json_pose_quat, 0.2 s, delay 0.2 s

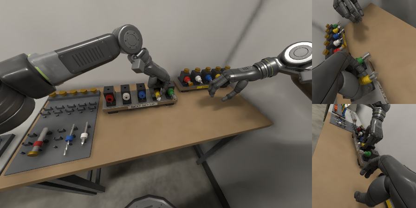R 457 -366 97, 0 27 -96, 44 86 25, 40, tips 15 19 125, 23 74 125, 6 75 125, -10 40 66, -21 39 60. L 539 -136 72, 0 0 -100, 1 100 0, 10, tips 17 -29 125, 15 -61 126, 7 -45 63, -10 -43 56, -22 -41 51. Base. Head -15 31. Camera 218 -26 361, 66 -22 -72, -24 -97 7
{"right": {"position": [0.457, -0.366, 0.097], "rotation": [0.030, -0.225, -0.964, -0.135], "gripper": 0.040, "thumb": [0.015, 0.019, 0.125], "index": [0.023, 0.074, 0.125], "middle": [0.006, 0.075, 0.125], "ring": [-0.010, 0.040, 0.066], "little": [-0.021, 0.039, 0.060]}, "left": {"position": [0.539, -0.136, 0.072], "rotation": [0.001, -0.005, -1.000, -0.002], "gripper": 0.010, "thumb": [0.017, -0.029, 0.125], "index": [0.015, -0.061, 0.126], "middle": [0.007, -0.045, 0.063], "ring": [-0.010, -0.043, 0.056], "little": [-0.022, -0.041, 0.051]}, "base": [0.000, 0.000, 0.000], "head": [-0.256, 0.539]}

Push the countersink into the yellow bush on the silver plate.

{"right": {"position": [0.457, -0.366, 0.096], "index": [0.024, 0.074, 0.125], "ring": [-0.009, 0.040, 0.066], "little": [-0.021, 0.039, 0.059]}, "left": {"position": [0.541, -0.135, 0.072], "rotation": [0.000, -0.004, -1.000, -0.002], "gripper": 0.022, "thumb": [0.015, -0.022, 0.124], "index": [0.015, -0.071, 0.125], "middle": [0.007, -0.044, 0.068], "ring": [-0.010, -0.041, 0.061], "little": [-0.022, -0.039, 0.056]}}
